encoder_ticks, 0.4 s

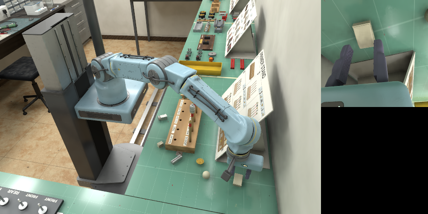R joints 32 69 -2 41 -22 83 -140, 659 -381 42, 0 0 -100, -99 13 0, 36. Torso joints 484. Base. Camera 587 -936 743, -23 76 -61, 97 23 -7
2408,2828,2022,2519,1801,2994,458,36,484,0,0,2048

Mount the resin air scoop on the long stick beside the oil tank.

2410,2846,2026,2524,1808,2963,469,36,484,0,0,2048
